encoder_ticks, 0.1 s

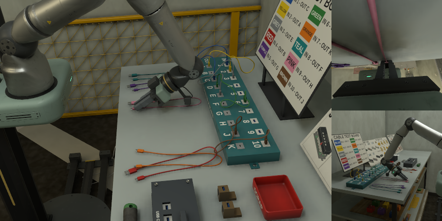R joints 16 56 15 99 -12 82 9, 380 -31 15, -82 3 -57, -4 -100 0, 10. Torso joints 565. Camera 432 -1041 656, 3 83 -55, 100 -7 -5
2229,2690,2224,3177,1917,2978,2156,10,565

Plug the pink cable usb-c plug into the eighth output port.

2230,2686,2224,3179,1917,2980,2155,0,565
